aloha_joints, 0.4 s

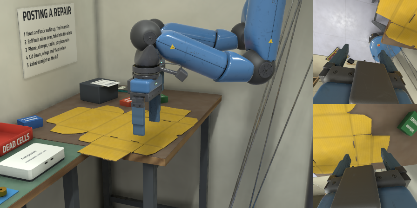R joints -24 15 87 0 -102 24, 488 -25 94, 0 -1 -100, 0 -100 1, 94. L joints 38 -2 117 0 -114 -38, 337 421 136, 0 -1 -100, 0 -100 1, 94. Torso joints 745. Base. Camera -38 1339 492, 34 -89 -29, -93 -35 0
[0.662, -0.041, 2.033, 0.001, -1.993, -0.661, 1.00, -0.427, 0.263, 1.512, -0.001, -1.775, 0.426, 1.00, 0.745, 0.000, 0.000, 0.000]

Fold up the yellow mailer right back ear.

[0.663, -0.040, 2.031, 0.001, -1.991, -0.662, 1.00, -0.428, 0.264, 1.510, -0.001, -1.774, 0.428, 1.00, 0.745, 0.001, -0.004, -0.001]
